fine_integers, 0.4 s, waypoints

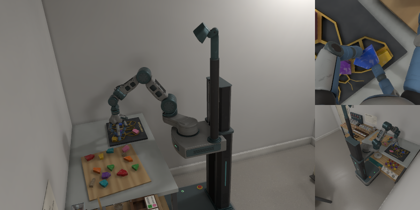R 519 -252 69, 0 0 -100, 100 -3 0, 33, tips 0 -27 158, 114 0 146, 0 26 158, -115 0 146. Base. Camera 544 1518 1042, -17 -90 -41, -97 22 -8
51890,-25219,6945,22488,21886,12,3322,0,-2658,15771,11435,0,14579,0,2564,15761,-11468,0,14596,0,0,0

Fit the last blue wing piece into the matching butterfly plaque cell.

49793,-27756,5554,24401,19780,-30,1827,0,-2425,15756,11424,0,14585,0,2202,15617,-11457,0,14605,-2,0,3
